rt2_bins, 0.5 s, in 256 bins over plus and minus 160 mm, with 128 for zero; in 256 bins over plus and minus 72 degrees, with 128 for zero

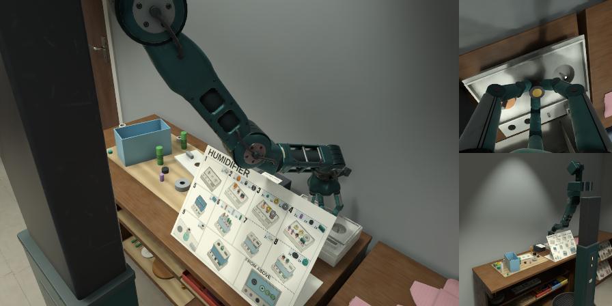R 545 -183 69, 4 -16 -99, -77 -63 7, 21, tips 0 -17 152, 17 10 152, -17 10 152. Base. Camera -245 -473 752, 64 56 -52, 68 -73 5

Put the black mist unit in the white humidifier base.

0 128 127 125 128 128 128 244 128 128 128 128 128 128 128 128 128 128 128 128
